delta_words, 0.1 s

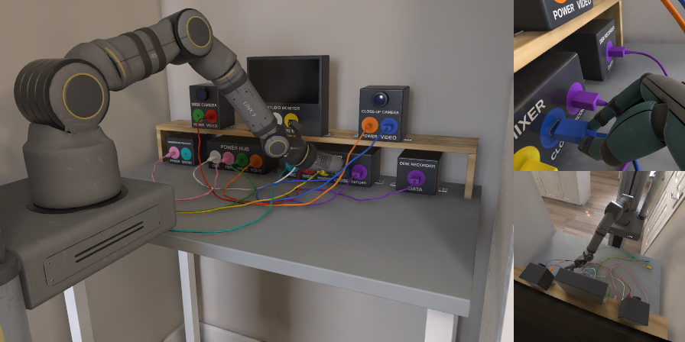R 196 320 1062, 34 62 71, 89 4 -46, 2, tips 12 29 104, 13 50 106, 6 37 55. Base. Camera 363, -1 28 96, 100 3 0

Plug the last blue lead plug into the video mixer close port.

R left 1 away 3 tipaway 0 close 2t501506498i502487496m500500499 B500500500
